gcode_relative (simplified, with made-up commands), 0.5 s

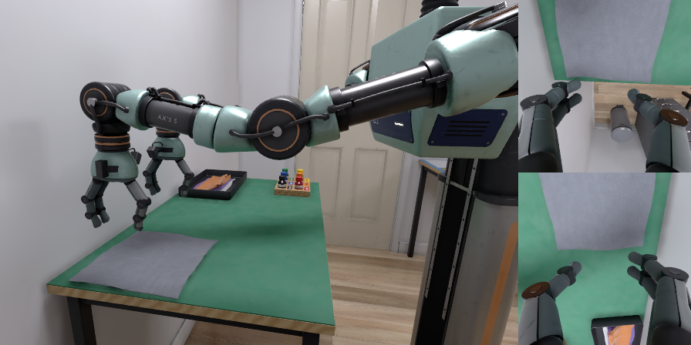R 663 -67 146, 4 1 -100, 99 -14 3, 67, tips 0 -42 146, 12 41 147, -12 41 146. L 693 138 145, 4 -1 -100, -99 14 -4, 67, tips 0 42 145, 12 -41 147, -12 -42 147. Base. Camera 388 658 386, 4 -97 -24, -100 -5 2

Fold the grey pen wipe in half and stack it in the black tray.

T1 G91 G1 X-2.2 Y2.0 Z0.2 A-0.5 B0.7 C-0.7 S67.0
T2 G91 G1 X0.7 Y1.1 Z0.8 A0.3 B0.9 C-0.3 S67.1
